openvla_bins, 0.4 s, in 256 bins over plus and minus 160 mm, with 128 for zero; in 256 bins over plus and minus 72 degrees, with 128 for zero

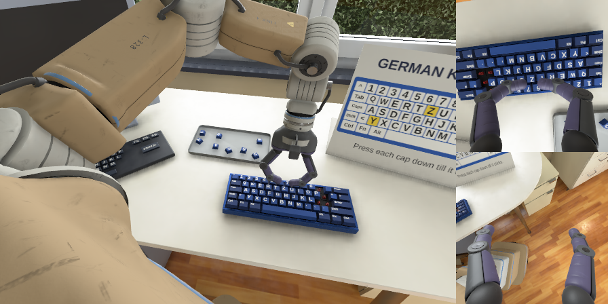R 475 251 34, 34 18 92, 74 55 -38, 126, tips 0 -74 146, 0 74 147. L 135 78 526, -6 88 46, -97 -16 18, 16, tips 0 17 130, 0 -16 131. Base. Head 46 46. Camera 480, 0 -69 -72

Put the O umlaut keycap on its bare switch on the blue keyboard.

128 128 128 128 128 128 255 128 128 128 128 128 128 111 105 132 142 165 148 33 128 128 128 128 128 128 128 128 128 128 128
